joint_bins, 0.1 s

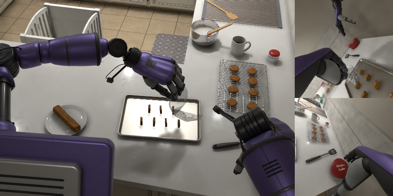R joints 114 14 -90 84 -107 84 -109, 853 8 249, 0 0 -100, 100 0 0, 168, tips 26 -18 216, 37 182 218, 7 183 219, -22 184 213, -49 181 180. L joints -53 108 56 97 135 -36 -60, 823 498 156, 38 -15 -91, -47 82 -33, 0, tips 26 -76 214, 36 -98 219, 7 -95 217, -21 -94 212, -48 -98 191. Torso joints 407. Camera 129 -352 1282, 38 58 -72, 83 -55 0

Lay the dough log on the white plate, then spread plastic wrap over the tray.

128 128 128 128 128 128 128 255 128 128 128 128 128 128 128 128 128 128 128 128 128 128 128 130 125 125 131 128 129 126 0 128 128 128 128 128 128 128 128 128 128 128 128 128 128 128 128
